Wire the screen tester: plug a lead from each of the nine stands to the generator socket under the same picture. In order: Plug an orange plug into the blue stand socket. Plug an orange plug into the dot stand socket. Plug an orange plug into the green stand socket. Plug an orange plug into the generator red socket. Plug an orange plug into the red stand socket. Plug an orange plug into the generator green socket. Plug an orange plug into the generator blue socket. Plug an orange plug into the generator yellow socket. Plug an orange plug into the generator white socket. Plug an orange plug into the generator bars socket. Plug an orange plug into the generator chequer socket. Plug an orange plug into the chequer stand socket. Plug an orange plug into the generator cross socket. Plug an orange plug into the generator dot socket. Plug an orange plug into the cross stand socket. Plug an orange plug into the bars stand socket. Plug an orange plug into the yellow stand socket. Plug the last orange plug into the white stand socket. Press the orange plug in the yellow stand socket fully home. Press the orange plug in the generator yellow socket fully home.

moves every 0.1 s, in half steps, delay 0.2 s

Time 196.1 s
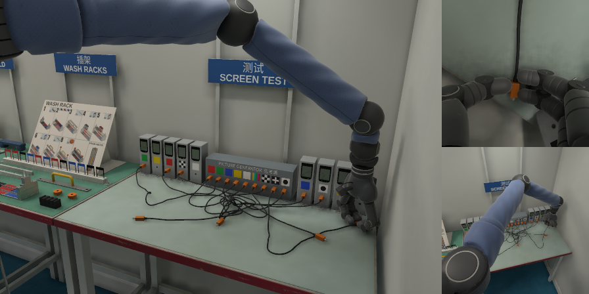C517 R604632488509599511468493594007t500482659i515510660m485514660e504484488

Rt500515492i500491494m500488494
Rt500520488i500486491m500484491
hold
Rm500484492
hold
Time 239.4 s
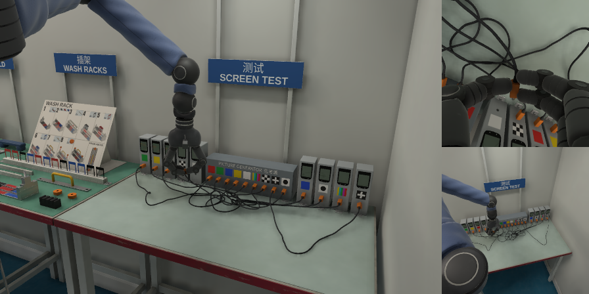C517 R466612537500599511400499506005t500485659i515510659m485513660e385455545

R506534549501522498500
R509532546
R509526535503502499500
R507518522
R503508510
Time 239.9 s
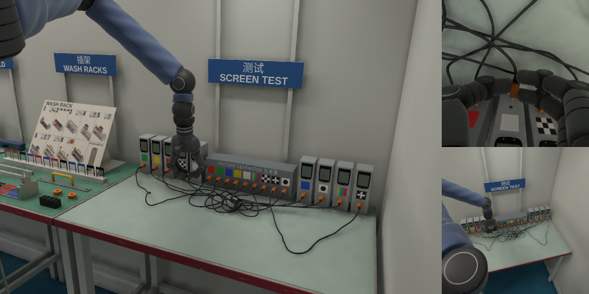C517 R467622552503599511405500532005t500485659i515510659m485513660e384462546

hold
hold
hold
R503496503503502499500e501514503
R505498508503504499500e494524504
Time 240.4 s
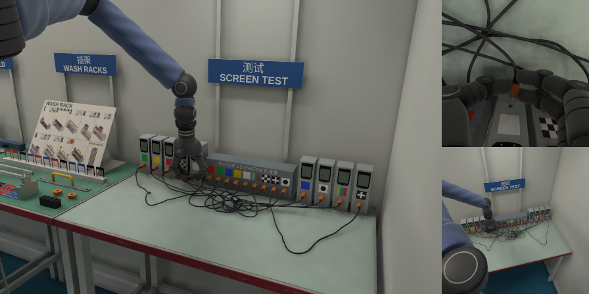C517 R468624554504599511405500532005t500485659i515510659m485513660e385463547

R507498511503506499500e490530505
R507498511e490530505
R505498510
R503496510
R504496508
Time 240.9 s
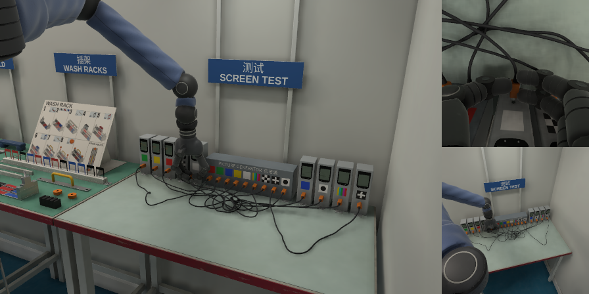C517 R470624557505599513407500535005t500485659i515510659m485513660e382468547

R505498510
R505498515
R507498517
R508498518
R507498515
